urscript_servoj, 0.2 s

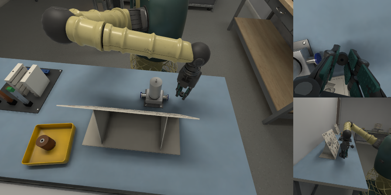R joints 123 42 69 116 -68 -81 -60, 631 -111 929, 1 0 -100, 79 61 0, 21. Torso joints 455. Base. Camera 969 -422 1504, -52 19 -83, 31 95 3
servoj([2.1491, 0.7266, 1.2024, 2.0273, -1.1783, -1.4214, -1.0397])
rq_move(206)
set_torso([0.455])
set_base([0.000, 0.000, 0.0000])

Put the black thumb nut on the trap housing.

servoj([2.1565, 0.7594, 1.2897, 2.0049, -1.1376, -1.5280, -1.4526])
rq_move(228)
set_base([0.000, 0.000, -0.0003])
